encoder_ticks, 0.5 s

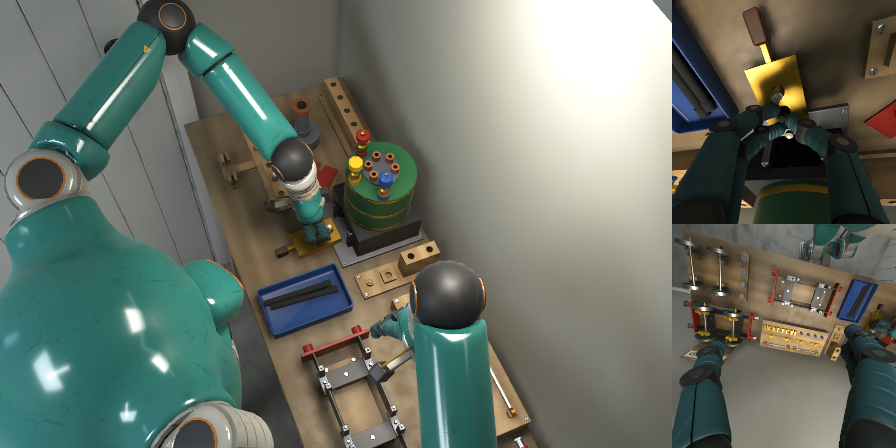R joints 126 98 -73 120 128 -109 -34, 294 -302 405, 1 -1 -100, 0 100 -1, 126, tips 0 -75 146, 12 74 147, -12 74 147. L joints 103 52 -108 113 -100 47 143, 431 93 43, 14 -16 -98, 55 84 -6, 2, tips 0 10 145, 12 -12 147, -12 -5 146. Torso joints 472. Base. Camera 30 -445 1277, 31 38 -87, 80 -61 2
3479,3166,1215,3419,3509,808,1663,126,0,-75,146,12,74,147,-12,74,147,3221,2638,817,3333,906,2580,3677,2,0,10,145,12,-12,147,-12,-5,146,472,0,0,2048

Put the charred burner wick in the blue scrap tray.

3477,3166,1214,3418,3508,809,1662,126,0,-75,146,12,74,147,-12,74,147,3267,2661,833,3363,964,2606,3664,0,0,7,144,12,-7,145,-12,-5,146,473,0,0,2048
